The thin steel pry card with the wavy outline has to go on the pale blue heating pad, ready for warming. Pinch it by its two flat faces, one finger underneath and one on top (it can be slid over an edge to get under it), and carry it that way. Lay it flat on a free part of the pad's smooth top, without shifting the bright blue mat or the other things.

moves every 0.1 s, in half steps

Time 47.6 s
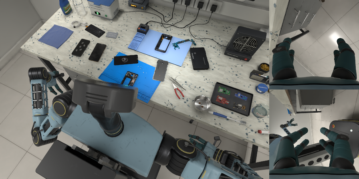C562 R561748300423534554528594480030t519477631i519523631m481523631r481477631e590661236 L365729388491594533525534409112t519566631i519434631m481434631r481566631e378709301

R498552500e500554502 L500554500e501554498
R500550500e500552500 L500552500e500552498
R500550500e500552500 L500552500e500552498
R500550500e500552498 L500550500e500552498
R500550500e500552500 L500550500e500552500
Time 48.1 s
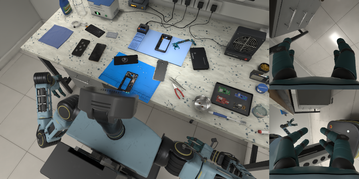C562 R561759300423535554528594480030t519477631i519523631m481523631r481477631e590672236 L365740388491594533525534409112t519566631i519434631m481434631r481566631e378719301

R500550500e500552500 L500550500e500552500
R500550500e500552500 L500550500e500552500
R500550498e500552500 L500550500e500552500
R500550498e500552500 L498550500e500552498
R500550500e500552500 L498552500e500552498
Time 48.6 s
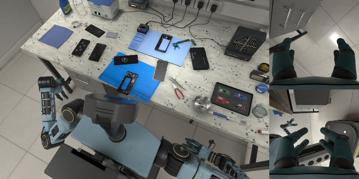C562 R561769300423534554528594480030t519477631i519523631m481523631r481477631e590682236 L365750388491594533525534409112t519566631i519434631m481434631r481566631e378730301

R500552500e500554500 L500552500e500552498
R500552500e500554500 L500552500e500554498
R500552500e500554500 L500552500e500554498
R500552500e500554500 L500552498e500554498
R498552500e500554500 L500554500e500554498
